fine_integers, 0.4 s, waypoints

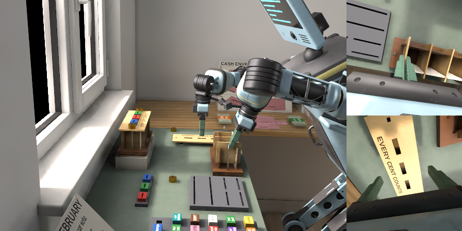R 517 -238 66, 0 0 -100, 2 100 0, 110. L 417 80 112, 38 0 -93, 1 -100 0, 3. Base. Camera 572 1526 634, 4 -96 -28, -100 -5 2
51711,-23788,6600,341,31379,-56,11000,41663,7987,11184,-30822,-107,-6077,268,0,0,0

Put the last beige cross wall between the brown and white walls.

51730,-24187,3000,-13,31412,74,11000,41663,7987,9384,-30812,33,-6128,0,29,2,1
